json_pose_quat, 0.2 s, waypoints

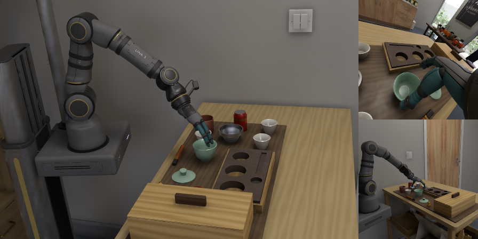R 483 -109 97, 27 13 -95, 43 -90 0, 81, tips 13 -16 100, 18 94 101, 3 95 102. Base. Camera 576 -1406 767, -12 90 -42, 99 9 -8
{"arm": {"position": [0.483, -0.109, 0.097], "rotation": [0.034, -0.964, -0.216, -0.150], "gripper": 0.081, "thumb": [0.013, -0.016, 0.100], "index": [0.018, 0.094, 0.101], "middle": [0.003, 0.095, 0.102]}, "base": [0.000, 0.000, 0.000]}

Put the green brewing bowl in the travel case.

{"arm": {"position": [0.484, -0.103, 0.067]}}
